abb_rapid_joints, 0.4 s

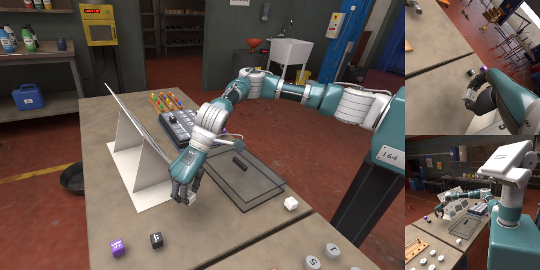R joints 97 74 -99 94 81 -53 19, 585 -375 82, 0 0 -100, 100 9 0, 23, tips 14 26 124, 24 63 126, 6 64 125, -10 40 60, -21 39 55. Torso joints 636. Base. Camera 873 -65 545, -62 -58 -53, -71 71 5
MoveAbsJ [97.2,73.9,-98.7,94.0,80.8,-52.7,18.6], vmax, fine, tool0;
g_MoveTo 23.1;
Set_thumb [14.3,25.6,124.1];
Set_index [23.5,63.0,126.0];
Set_middle [5.7,64.4,125.4];
Set_ring [-9.5,40.0,60.0];
Set_little [-20.8,39.4,54.7];
Set_torso [636.4];
Set_base [0.0,0.0,0.0];

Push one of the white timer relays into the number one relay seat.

MoveAbsJ [100.5,82.2,-96.3,105.7,70.7,-63.5,38.1], vmax, fine, tool0;
g_MoveTo 8.1;
Set_thumb [16.3,41.0,119.8];
Set_index [22.2,53.8,123.1];
Set_middle [6.0,58.9,123.0];
Set_ring [-9.5,41.0,57.4];
Set_little [-20.8,39.9,52.6];
Set_base [0.0,-0.1,0.0];
